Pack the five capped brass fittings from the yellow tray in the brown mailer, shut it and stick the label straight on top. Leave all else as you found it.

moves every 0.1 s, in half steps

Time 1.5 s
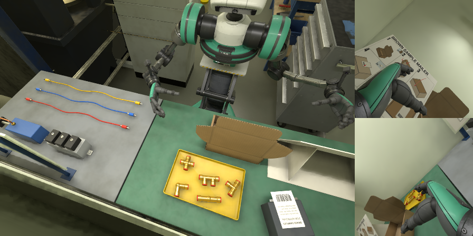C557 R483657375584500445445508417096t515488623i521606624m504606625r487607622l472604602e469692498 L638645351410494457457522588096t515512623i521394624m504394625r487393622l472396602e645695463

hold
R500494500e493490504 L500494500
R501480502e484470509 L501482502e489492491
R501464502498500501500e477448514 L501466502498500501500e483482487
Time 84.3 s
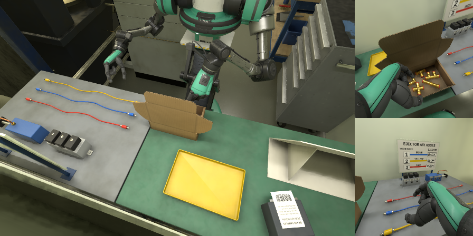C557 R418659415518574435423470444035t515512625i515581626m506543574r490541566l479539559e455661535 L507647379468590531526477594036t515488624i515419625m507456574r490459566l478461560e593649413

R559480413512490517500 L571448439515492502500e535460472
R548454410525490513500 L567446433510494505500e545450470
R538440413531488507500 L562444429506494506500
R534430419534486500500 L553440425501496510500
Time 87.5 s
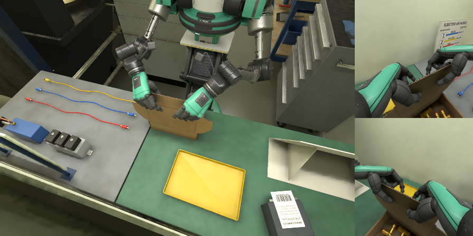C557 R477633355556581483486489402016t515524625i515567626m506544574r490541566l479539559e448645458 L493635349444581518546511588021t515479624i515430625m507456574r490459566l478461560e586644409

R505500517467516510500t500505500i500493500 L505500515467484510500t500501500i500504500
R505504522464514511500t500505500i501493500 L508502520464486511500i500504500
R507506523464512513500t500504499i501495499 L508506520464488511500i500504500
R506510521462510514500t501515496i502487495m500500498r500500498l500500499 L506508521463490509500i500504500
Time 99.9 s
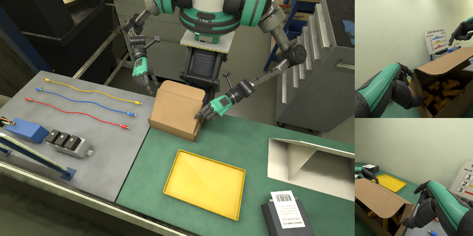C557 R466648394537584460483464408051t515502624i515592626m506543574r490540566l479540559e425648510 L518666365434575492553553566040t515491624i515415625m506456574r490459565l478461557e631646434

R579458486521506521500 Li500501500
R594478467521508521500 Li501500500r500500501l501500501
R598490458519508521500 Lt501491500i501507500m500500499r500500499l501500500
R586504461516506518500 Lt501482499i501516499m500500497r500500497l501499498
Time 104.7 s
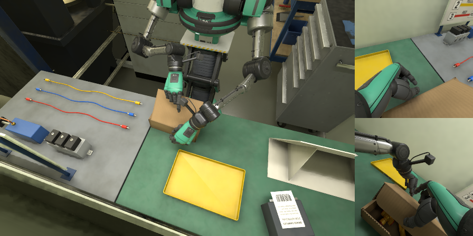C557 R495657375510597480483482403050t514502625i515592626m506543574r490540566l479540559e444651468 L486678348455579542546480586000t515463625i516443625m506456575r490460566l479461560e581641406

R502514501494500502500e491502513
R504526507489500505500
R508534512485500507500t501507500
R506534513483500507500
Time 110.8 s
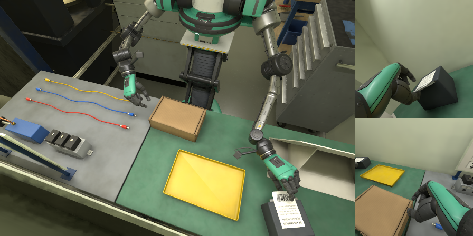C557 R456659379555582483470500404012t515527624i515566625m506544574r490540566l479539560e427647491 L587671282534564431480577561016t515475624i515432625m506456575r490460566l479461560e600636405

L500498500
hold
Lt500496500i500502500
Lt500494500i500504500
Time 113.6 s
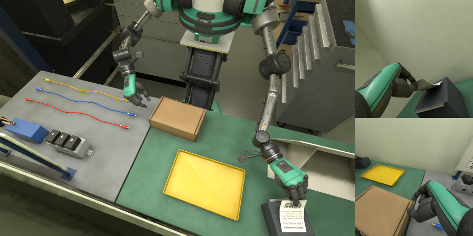C557 R456659379555582483470500404012t515527624i515566625m506544574r490540566l479539560e427647491 L587660274534564431480577561000t513455623i517447625m507456564r490459557l478459551e594631401

L503456474
L501452477t508471484r500498499l500499500
L502446480
L500440487
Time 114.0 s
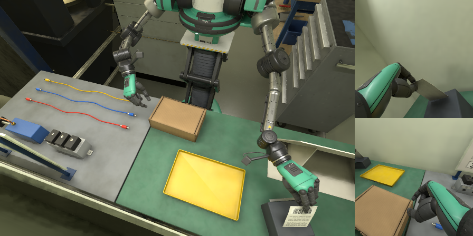C557 R456659379555582483470500404012t515527624i515566625m506544574r490540566l479539560e427647491 L587650269535564431481577561000t514455623i517447625m507455563r490457556l478458551e590625398

L501442496
L500460500
hold
hold
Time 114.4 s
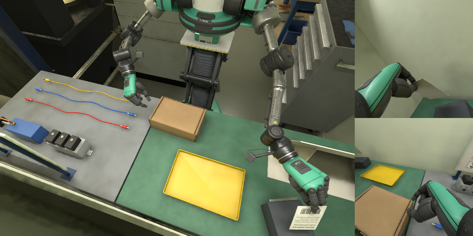C557 R457659379555582483470500404012t515527624i515566625m506544574r490540566l479539560e427647491 L587642269534564431480577561000t514455623i517447625m507455563r490457556l478458551e593623398

hold
L469500528512500498500e523508506
L437502559522498495500e535516510
L420502579528500496500e531518512
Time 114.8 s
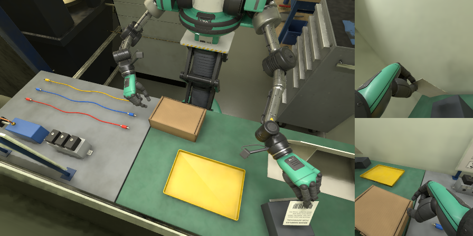C557 R457659379555582483470500404012t515527624i515566625m506544574r490540566l479539560e427647491 L581643274536568436481572566000t514455623i517447625m507455563r490457556l478458551e596625399

L420504581527500498500e517516509
L422502580523504501500t509471484m500500499
L422508580520508504500
L428508580514514510500
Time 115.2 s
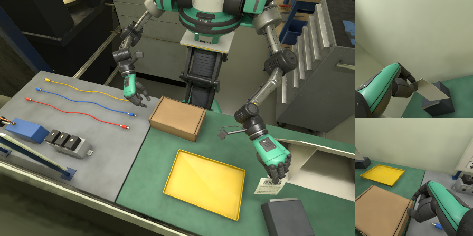C557 R456659379555582483470500404013t515527624i515566625m506544574r490540566l479539560e427647491 L565644290534577446483561577000t514455623i517447625m507455563r490457556l478458551e600629401

L430510584505520515500
L433510589498524520500e548524527
L434510591491524519500
L433508589486522517500
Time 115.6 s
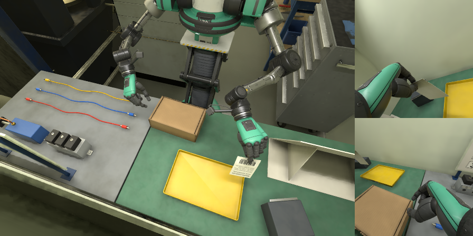C557 R457659379555582483471500404013t515527624i515566625m506544574r490540566l479539560e427647491 L551646308516579441488560579000t514455623i517447625m507455562r490457556l478458551e609634407

L431508588485520513500
L429504589488518508500
L429502589489514505500e497520511
L426500587490512501500e485520507
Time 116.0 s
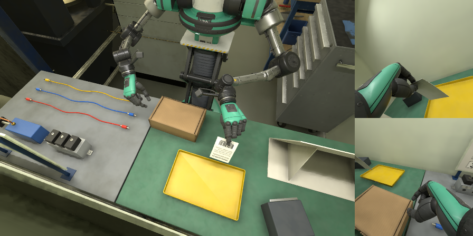C557 R457659379555582483470500404013t515527624i515566625m506544574r490540566l479539560e427647491 L536647325503574433494567574000t514455623i517447625m507455562r490457556l478458551e611639411

L426502587491510499500t510471484i506530483e472522504
L424502586491508499500e464526505
L426502585491508499500e457526505
L426504585493508496500e449526505
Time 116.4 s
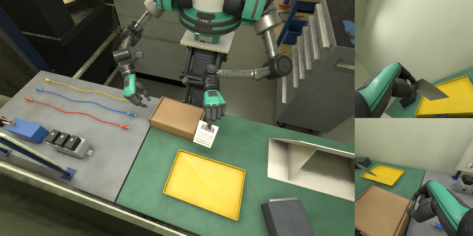C557 R456659379555582483470500404013t515527624i515566625m506544574r490540566l479539560e427647491 L521647342500570428499572570000t514455623i517447625m507455562r490457556l478458551e604644412

L426504585494506495500e443524505
L425506584494504494500e437524505
L425508584494504494500e431524508
L425512582494504494500e430522511
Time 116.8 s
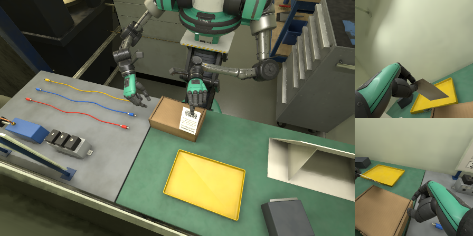C557 R457659379555582483470500404013t515527624i515566625m506544574r490540566l479539560e427647491 L506649359500566425504575566000t514455623i517447625m507455562r490457556l478458551e592649413

L426518579496504493500e429520515
L441532566494504495500e445520519
L459546552493504498500e465520521
L483552539490502501500e489518520
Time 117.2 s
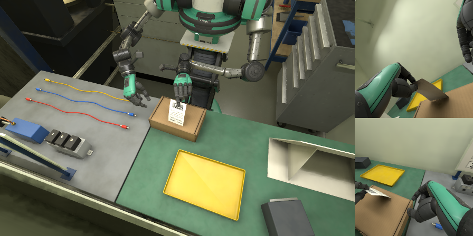C557 R456659379555582483470500404013t515527624i515566625m506544574r490540566l479539560e427647491 L493654373500563422508578563000t514456623i517446626m507455562r490457556l478458551e580653416

L501550531487502504500t511470484
L510544526485500507500t509477489i505525487
L512544526485500507500t508480491i504523489
L511540522487500506500t508479490i505523488
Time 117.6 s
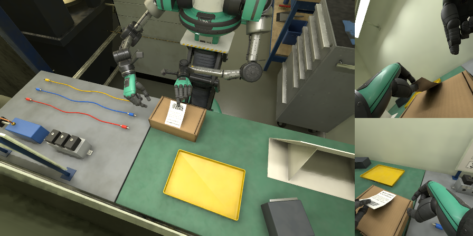C557 R457659379555582483470500404013t515527624i515566625m506544574r490540566l479539560e427647491 L494664378497555416506584555000t516456624i517447625m507455562r490457556l478458551e581656420

L508538519490500503500t508478490i505524488
L505524511494500502500t508477489
Li505525487
Lt508476488
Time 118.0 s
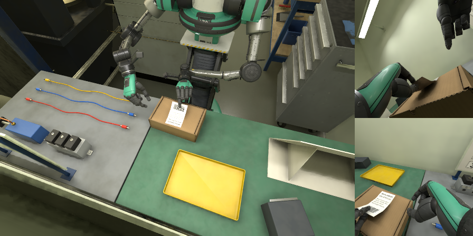C557 R456659379555582483470500404013t515527624i515566625m506544574r490540566l479539560e427647491 L495669381496551414504586550000t516456624i516447625m507455562r490457556l478458551e582658423

Lt508475488
Lt508474487i506527485
L504498507499506498500
L507500515498512494500t508473486i506528484
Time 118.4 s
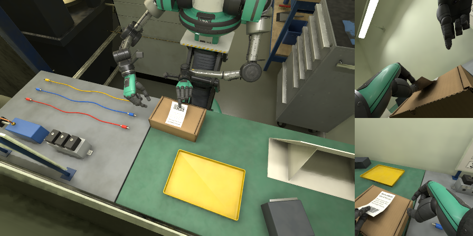C557 R456659379555582483470500404013t515527624i515566625m506544574r490540566l479539560e427647491 L495669381495551414505586550000t516456624i516447625m507455562r490457556l478458551e583658422

L506500513499512496500
L504500505t508472485i506529484
hold
L500500500t508471485i507530483
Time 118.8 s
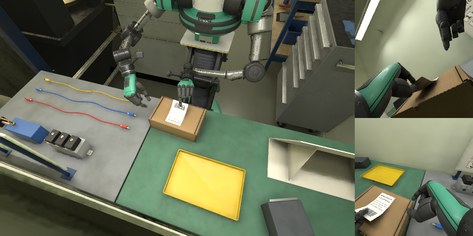C557 R457659379555582483470500404013t515527624i515566625m506544574r490540566l479539560e427647491 L496669383492550414509586550000t516456624i517447625m507455562r490457556l478458551e586658422

R506500498 Lt508471484i507531482
R540508486
R577514472
R598518464
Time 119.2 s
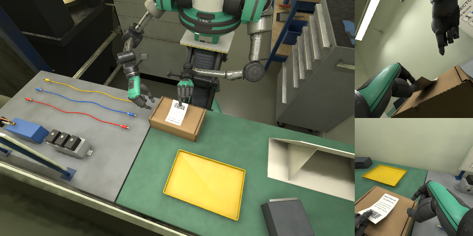C557 R464660376555582483471500404013t515527624i515566625m506544574r490540566l479539560e429649487 L496669383492550414510586549000t516456624i516447625m507455562r490457556l478458551e586658422

R600518463
R598520464
R593526468
R568536477
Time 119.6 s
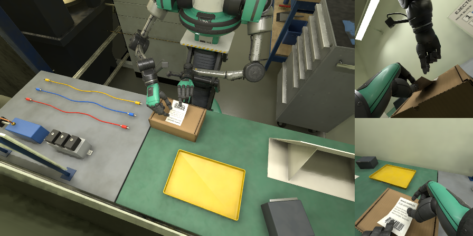C557 R484665369555582483471500404013t515527624i515566625m506544574r490540566l479539560e439653478 L496669383492550414509586550000t516456624i516447625m507455562r490457556l478458551e586658422

R538548488
R513546496
R502534499
R499518502
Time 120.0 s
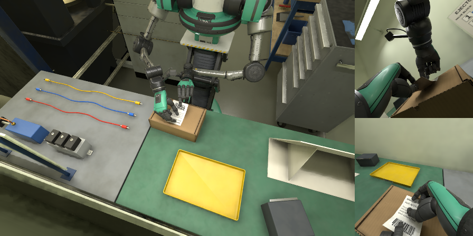C557 R489673367555582483471500404012t517528624i515566625m506544574r490540566l479539560e443656477 L496669383492550414510586550000t516456624i516447625m507455562r490457556l478458551e586658422

Rt498499500
hold
Rt495497501
Rt495496501 Lt503491496i503514494l501500500
